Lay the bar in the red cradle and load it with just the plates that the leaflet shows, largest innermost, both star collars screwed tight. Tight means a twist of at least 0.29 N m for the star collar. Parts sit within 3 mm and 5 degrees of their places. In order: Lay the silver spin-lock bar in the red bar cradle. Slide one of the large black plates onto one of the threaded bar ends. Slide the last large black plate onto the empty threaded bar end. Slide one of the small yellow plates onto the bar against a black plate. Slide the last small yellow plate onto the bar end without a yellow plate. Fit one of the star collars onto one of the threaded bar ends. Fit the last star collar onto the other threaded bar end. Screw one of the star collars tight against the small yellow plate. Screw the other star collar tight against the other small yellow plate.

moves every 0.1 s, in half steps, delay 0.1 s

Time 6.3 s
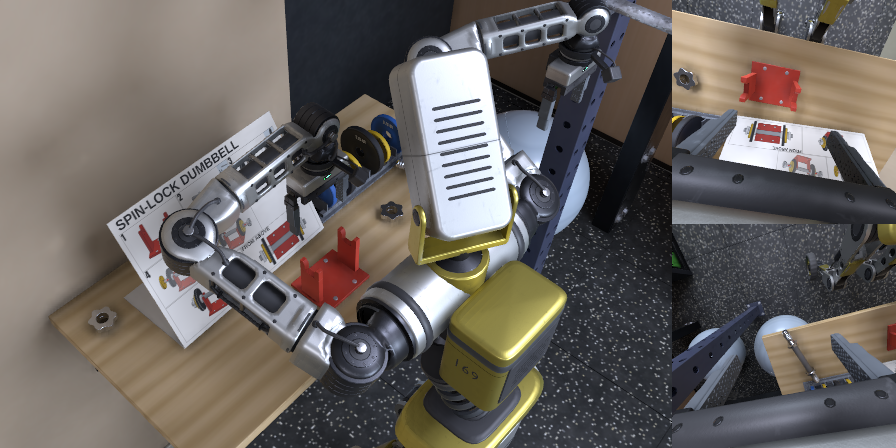C548 R612727524500600498430499428110e542689513 L494750478500600500430500429110e446706424

R521510468482498500500e517518529
R524510460478496500500e519520532
R526510453474496500500e523526536
R527508447472496501500e528532540
R524504439470498503500e534538543
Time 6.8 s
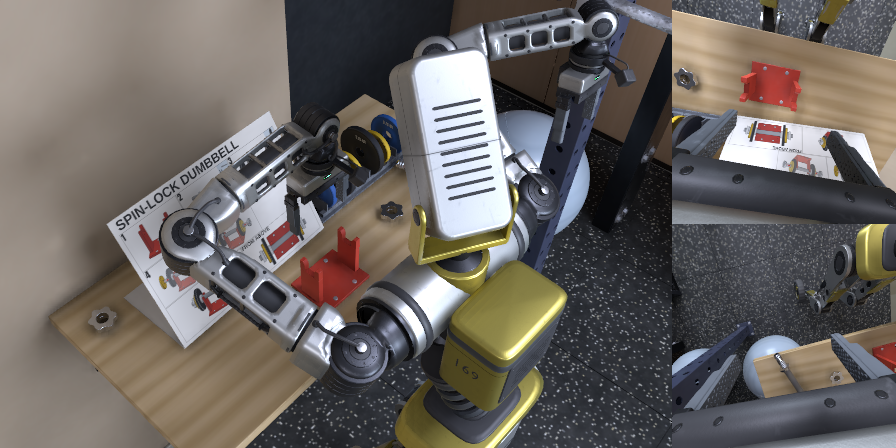C548 R617730515501598480432486428110e547695521 L494750478500600500430500429110e446706424

R522498432467498507500e540540544
R519492426463500510500e546544544
R513486422463502514500e552548543
R507478421463504518500e560548541
R496468420464506521500e566554538
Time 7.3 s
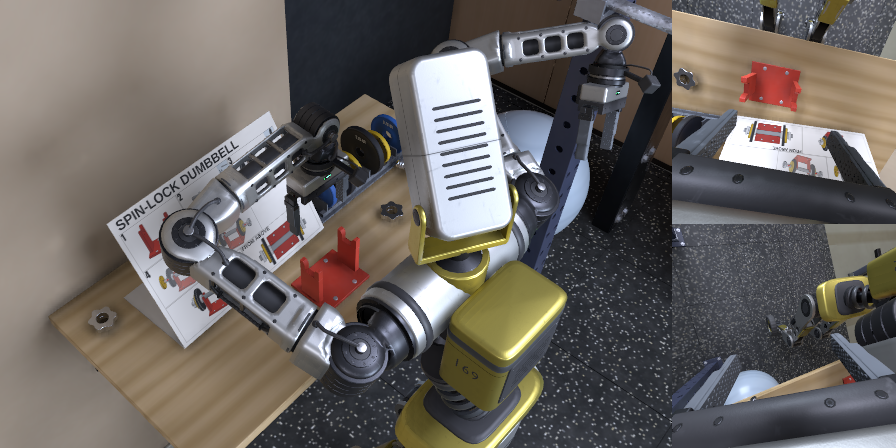C548 R623729496494587451435459436110e559706532 L494750478500600500430500429110e446706424

R487460423466510523500e569556534
R475454430468514527500e579554527
R464448437473520531500e588558522
R453442448477524532500e592554513
R444440461483528532500e595546503
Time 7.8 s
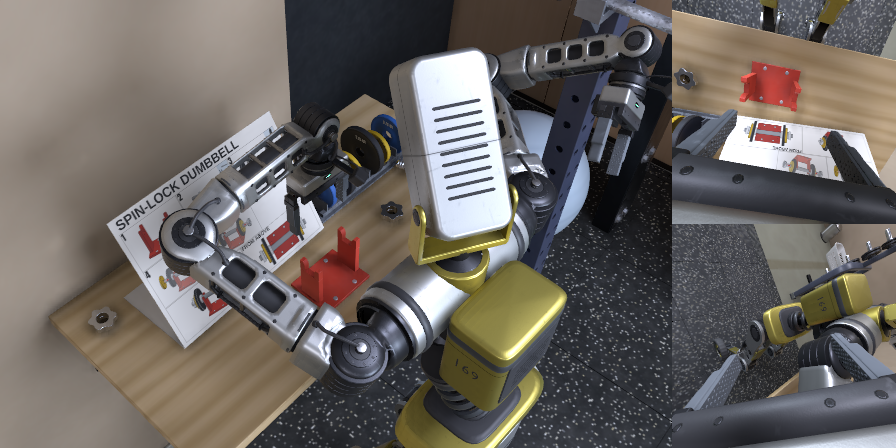C548 R616716475465562430444426462110e584723541 L494750478500600500430500429110e446706424

R435440476491534531500e600540495
R427442493501538530500e605536488
R425448509508540525500e604526476
R424456525514544517500e603520468
R424466541515544507500e602510456
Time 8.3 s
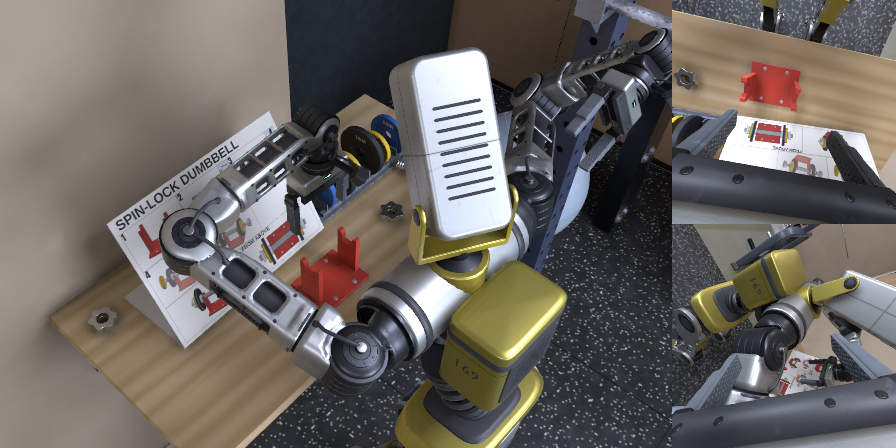C548 R600702472433548444456413479110e606730538 L494749478500600500430500429110e446706424

R428478551511544491500e596504453
R440494550500538476500e578494452
R454508541482530463500e558490458
R464516527468524459500e540488472
R473518517458522456500e530486479
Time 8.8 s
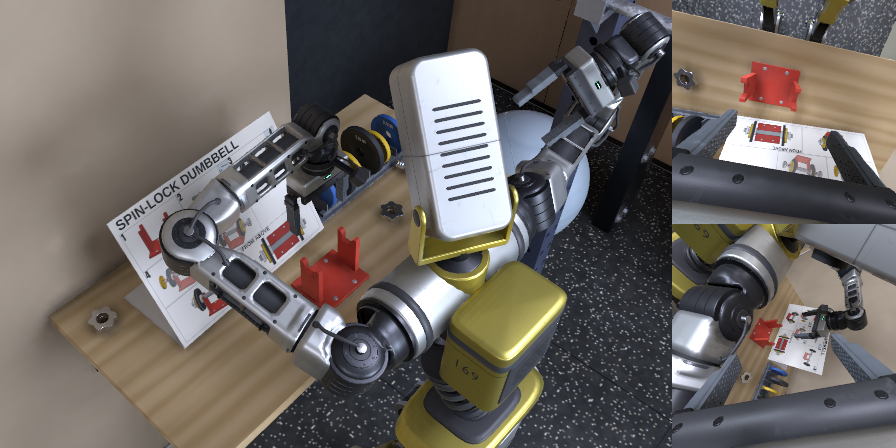C548 R582698484426561472438422494110e629731527 L494750478500600500430500429110e446707424

R479518510453520454500e523484484
R480518506451520452500e515484487
R480518504451520452500e511484491
R482518502453520452500
R484516502457518454500
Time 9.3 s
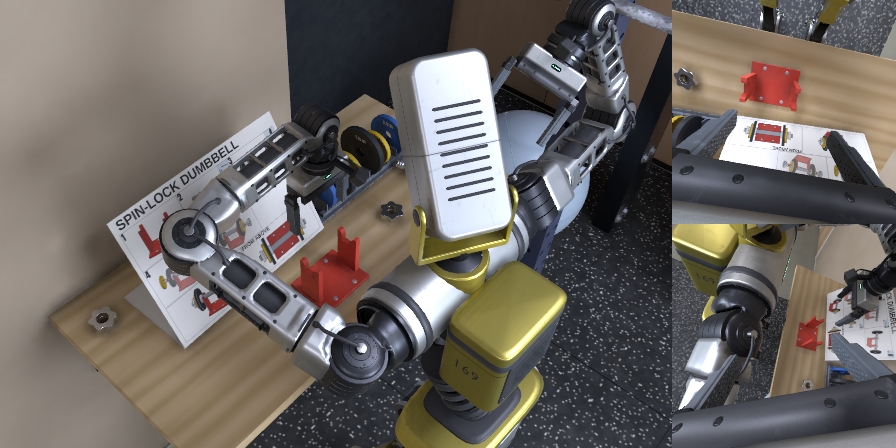C548 R576703486449573455414462535110e635727522 L494750478500600500430500429110e446707424

R482514502461518453500e507478491
R482512502463518453500e500478498 Le500496500
R484512502466516455500
R482514502463516453500
R482512502468514457500e494478501
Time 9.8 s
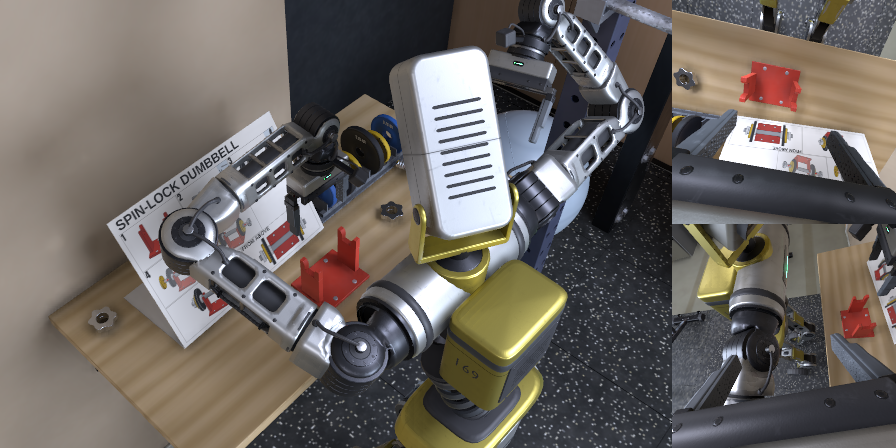C548 R572707487472570434417517553110e636721520 L494750478500600500430500429110e446706424

R486510501472512460500e492482503
R486510501475512464500e488486505
R486510501479510466500e492488505
R488510501481508468500e490486505
R488508503483508471500e492490505
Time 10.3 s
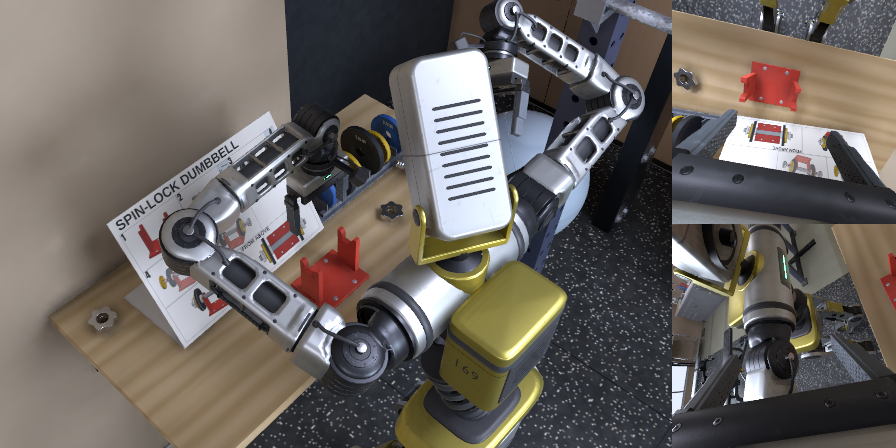C548 R567710487489557419440561551110e634715521 L494750478500600500430500429110e446706424

R490506503484506475500
R492506501486506479500
R492506501490504483500
R494504501493502485500
R496502500495502488500
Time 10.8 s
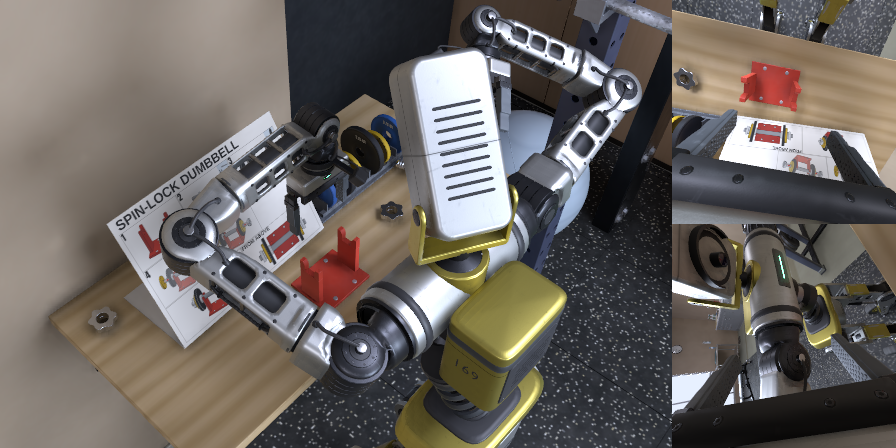C548 R565712488495548413456578545110e632713522 L494750478500600500430500429110e446706424

R498502500495502494500
R498502500498502498500
hold
hold
hold
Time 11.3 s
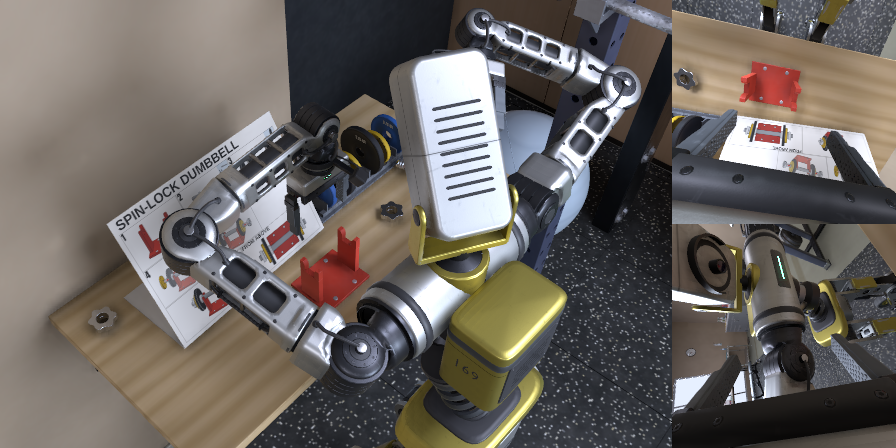C548 R564712488497546411461581543110e632712522 L494750478500600500430500429110e446706424

hold
R500502502
R500506504502502498500
R501510506504504498500
R501514508506506497500
R499520512508508495500
R500524516508510495500e508508495
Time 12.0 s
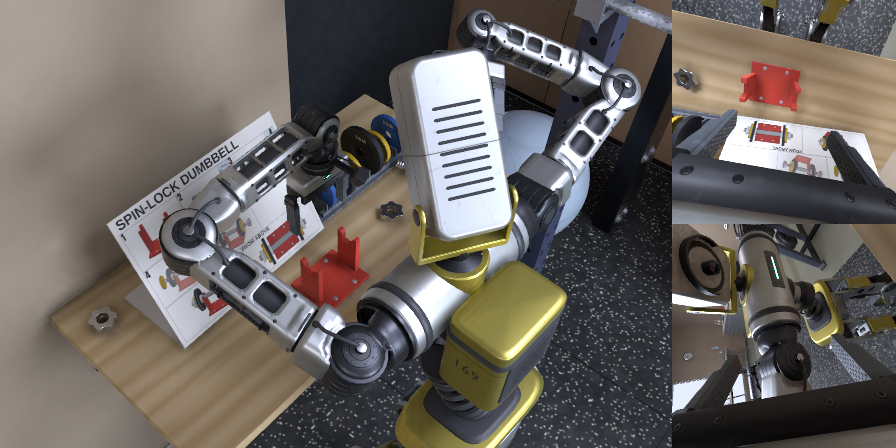C548 R564714489495548412464581546110e633714522 L494750478500600500430500429110e446706424

R498526518510512495500e510512495
R498530520510512495500e512516495
R498534522509514493500e506518497
R498538524511514491500e508520497
R496540526513514491500e506520499
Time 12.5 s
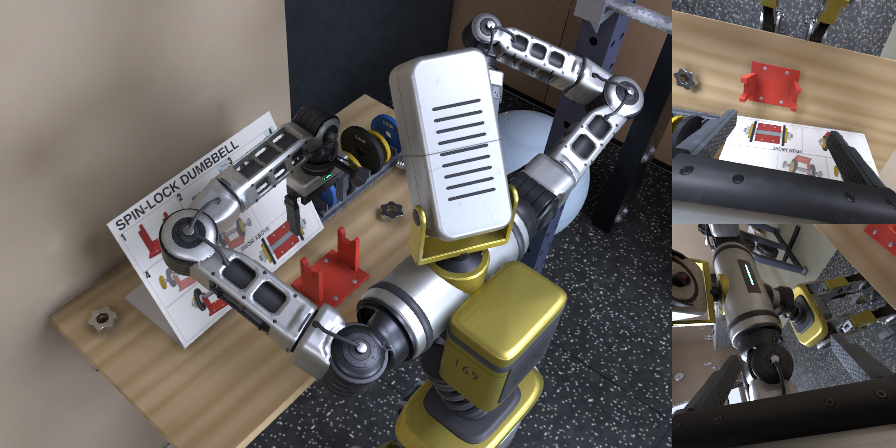C548 R564723495487556418475578558110e635719521 L494750478500600500430500429110e446706424

R494542527513514491500e506520499
R494544527515514491500e502522502
R493546529515514491500e501526506
R491546529515514489500e495524507
R489548529517512488500e493522509
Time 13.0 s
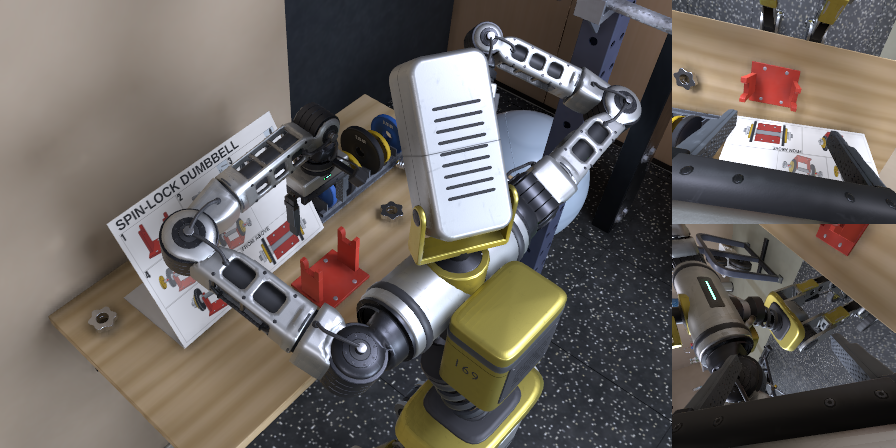C548 R562734502483566427489572568110e635724522 L494750478500600500430500429110e446706424

R487548529517512488500e491524511
R485546530519512488500e487518511 Le502498500
R483544530519510488500e485516515
R481544532523510488500e481512516 Le502498500
R481542530523510488500e482510518
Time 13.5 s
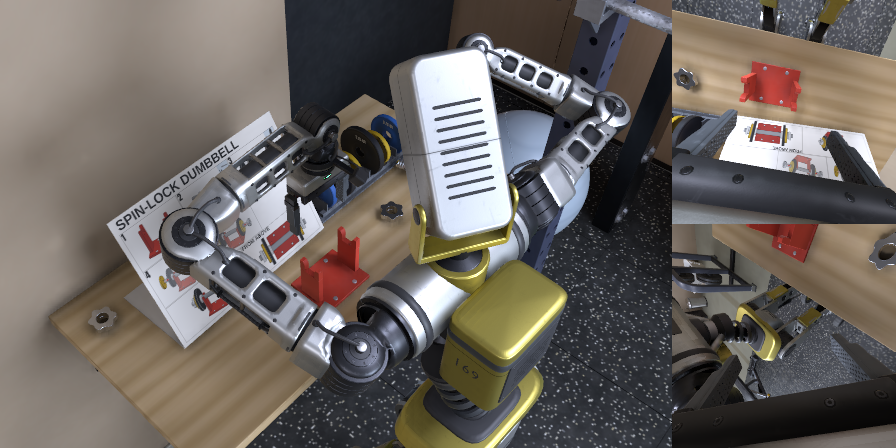C548 R558747510484580442506559580110e631730526 L494749478500600500430500429110e446706424

R481536530523510488500e479506516 Le502500500
R481532530523508488500e480500518
R483528532525506490500e479496514 Le500498498
R485526532525506490500e481492512 Le498506500
R485522532525508492500e481494514
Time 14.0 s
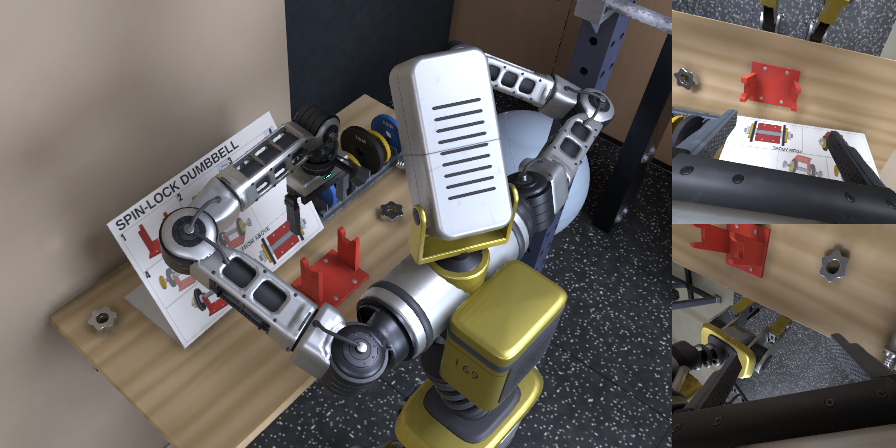C548 R553757519490592462518539590110e625730530 L494750478500600500430500429110e446706424

R485516530523508492500e481490512 Le500502502
R487514529523506492500e483486510
R489510529523506492500e485484509 Le500496500
R492508527522506494500e486486505
R494504527520504494500e488488505
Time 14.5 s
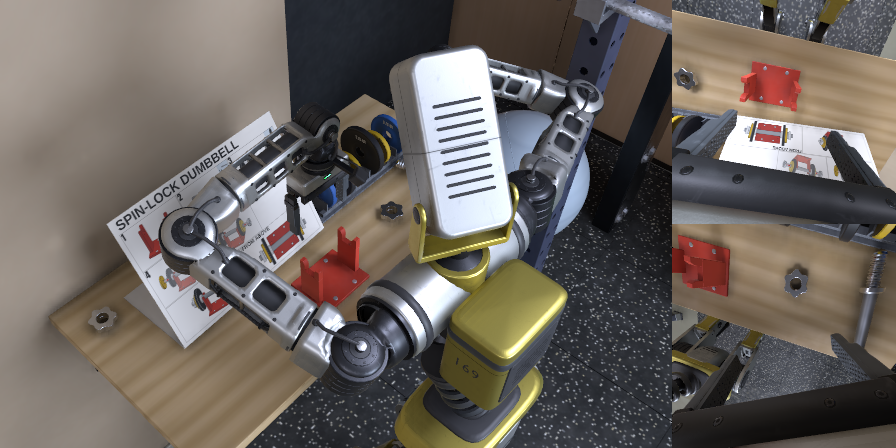C548 R550760526496598482525519595110e621728532 L494750478500600500430500429110e446706424

R494502523518504494500e488488505
R496500518514504497500e492488503
R498500516512504497500e494492503
R497500512510502497500e494492503
R499500508506500499500e496494500
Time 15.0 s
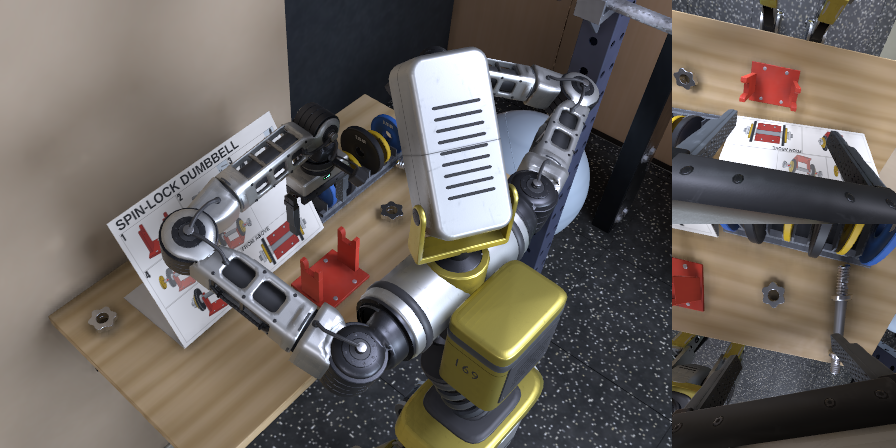C548 R548761532500600498530502595110e618724534 L494749478500600500430500429110e446706424

Re500494498
R500500502
hold
hold
R509512507500502500460 L487504489500486500464
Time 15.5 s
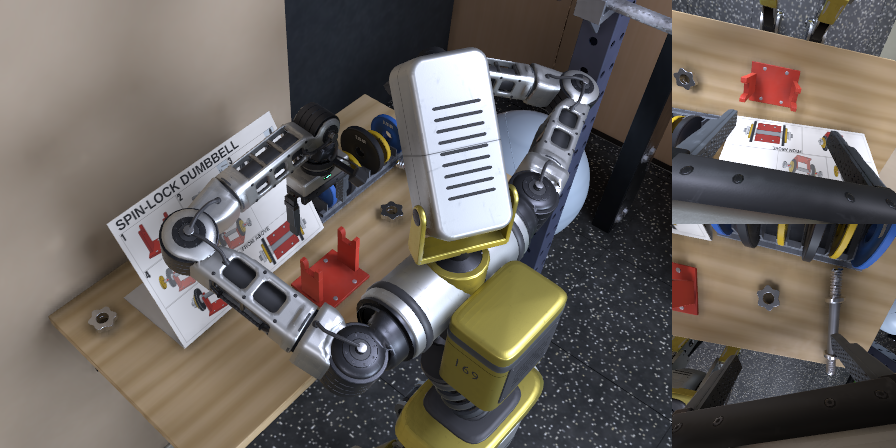C548 R548761533500600500530500595110e618724533 L494750478500600500430500429110e447706424

R520528518500504500460 L471510475500470500500
R535548535500508500477 L454518456500452500500
R547566550502510500500 L438524442500436500500
R554578557502510500500 L432524434500428500500
R558580557500512500500 L430524434500426500500
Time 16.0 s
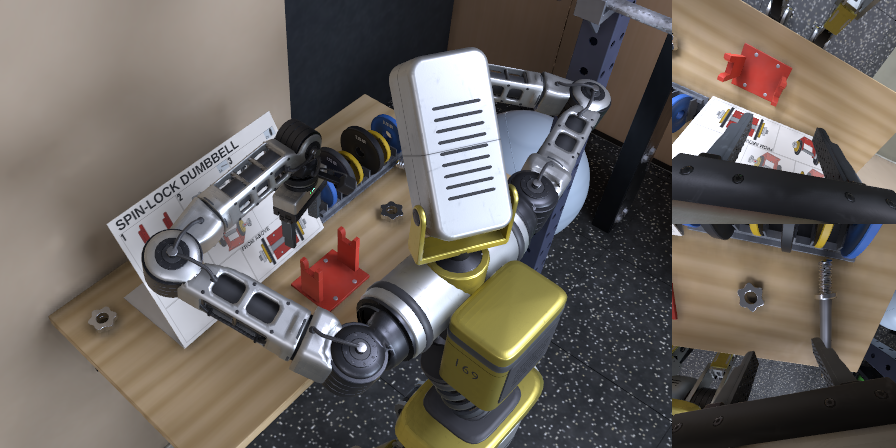C548 R555771540500600500535500594066e626727529 L484753469500600500458500409074e440708413

R558578557500512498500 L430526434498424500500
R553574553502510500500 L430526434498424500500
R540556540502508500500 L430526434500426500500
R527534526 L430524434500426500500e499518404
R511514511 L430524434498426500500e505518407
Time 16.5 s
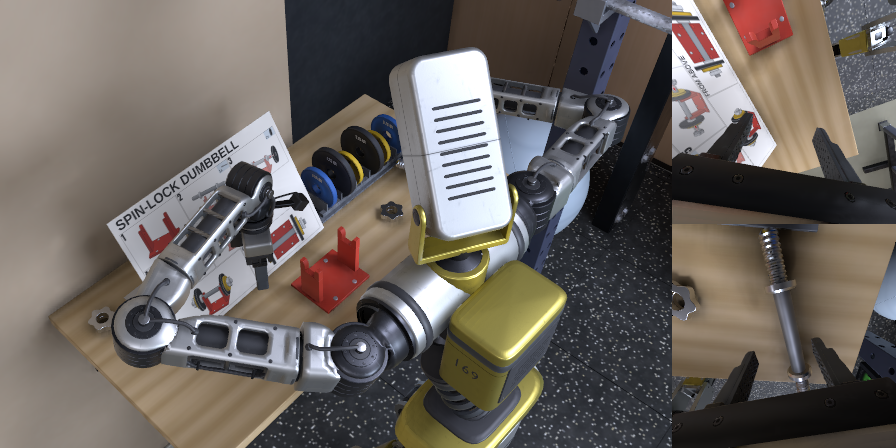C548 R569791554500600500544500590066e634730523 L465760451500600501527500404074e434714386

R502506504 L430526434498426500500e512520411
L430526434498426500500
L430524434500426502500
L432526440500426502500
L435526446498426500500
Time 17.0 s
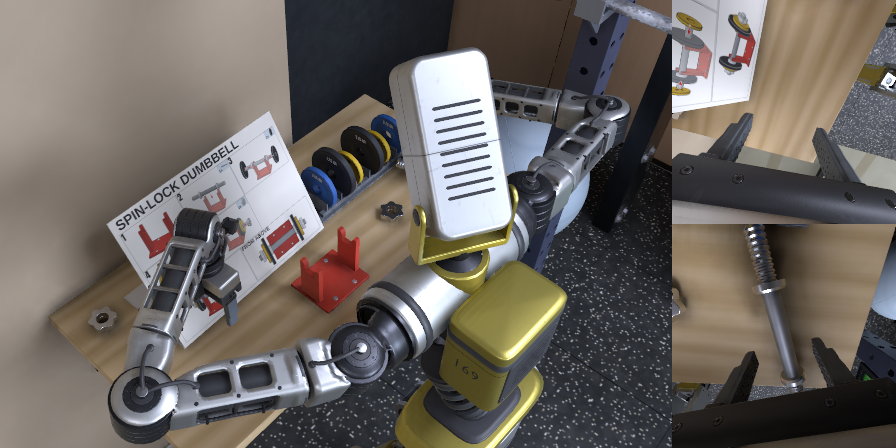C548 R571793556500600500544500590066e634730523 L444768432500600501587500450074e439722358

L438524460498424500500
L439526472500424500500
L422536485500438502500
L403546497500452502500
R500500500 L397552518500458500500
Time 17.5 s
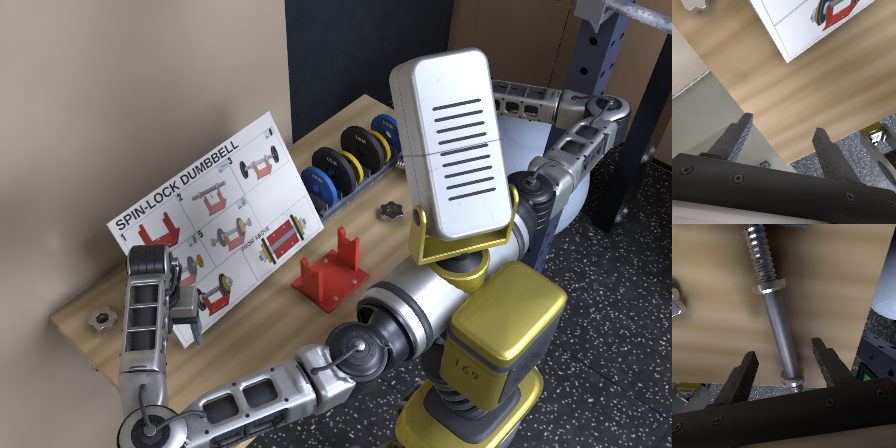C548 R571793556500600500544500590066e634730523 L424776424500600500599500513074e441726354

L399552538500458500500e472498565
L403550555500454502500
L406548565500452502500
L410544573500454502500
L417534580500458502500
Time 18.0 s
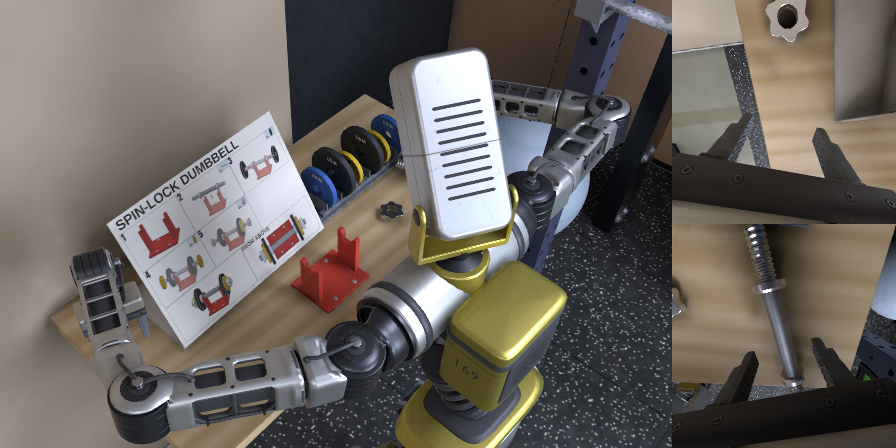C548 R571792556500600500544499590066e634730523 L398790435501600500584499554074e433727377

L431524581500462504500
L443518574500466504500
L467516557500472502500
L498514540502482502500
L510506525502492502500
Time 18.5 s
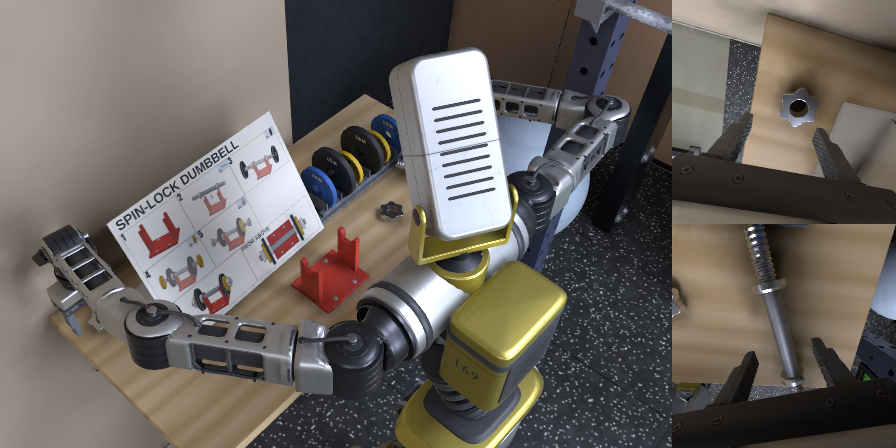C548 R571793556500600500544499590066e634730523 L383796452501600499564500577074e434732402

hold
hold
hold
R500514500 L495508507
R498532500 L491518513
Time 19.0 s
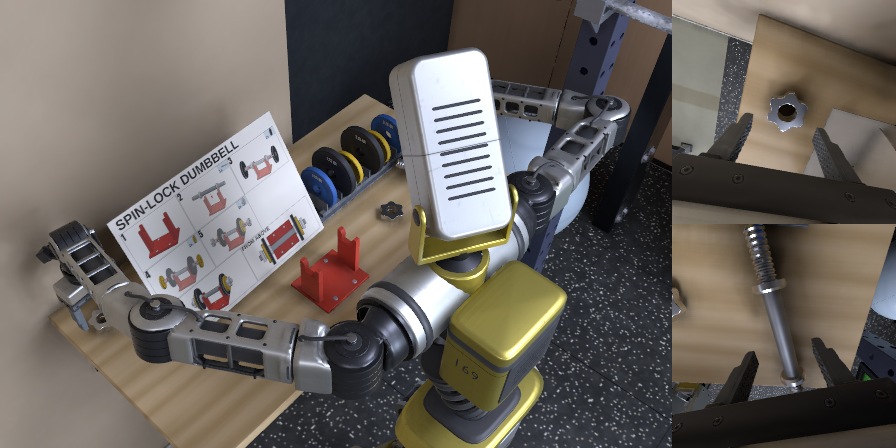C548 R571793556500600500544500590066e634730523 L385797455500600500561500579074e434732403

R496548500 L495534513
R496556500 L497544506
R498550500 L498542500
R498538500500498502500 L500530500
R498520500 L500514500
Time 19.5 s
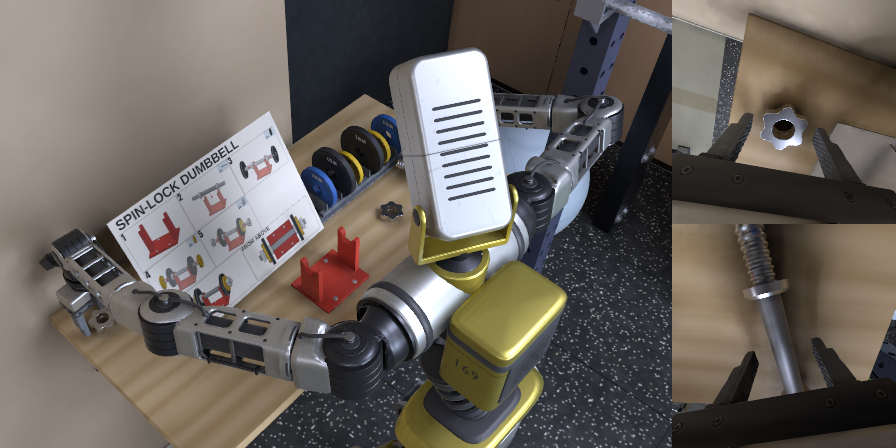C548 R570805556500600500544500590066e632732525 L383806457500600500561500579074e436738409

R500506500500500500500
hold
hold
R500500500500500500460 L500500500500500500460
R500500500500500500460 L500500500500500500460
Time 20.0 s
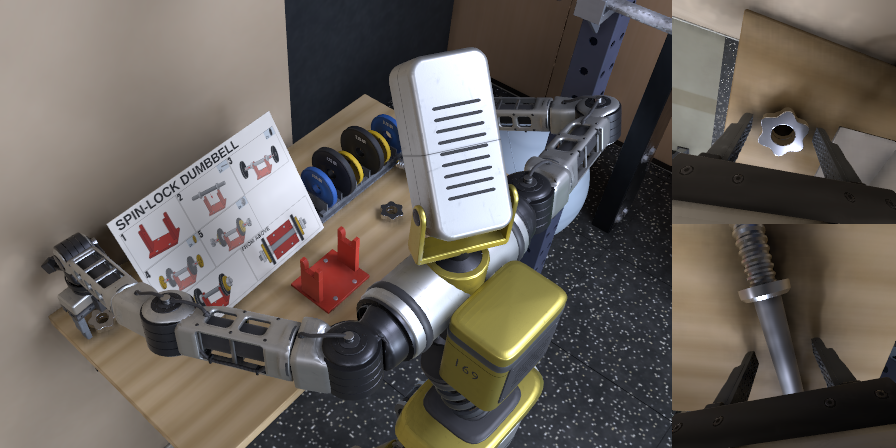C548 R570807556500600500544500590064e632732525 L383807457500600500561500579059e436738410

R500500500500500500460 L500500500500500500460
R500500500500500500467 L500500500500500500490
L500500500500500500490
L500500500500500500490
R500496500 L500498500
R497484494 L502482496
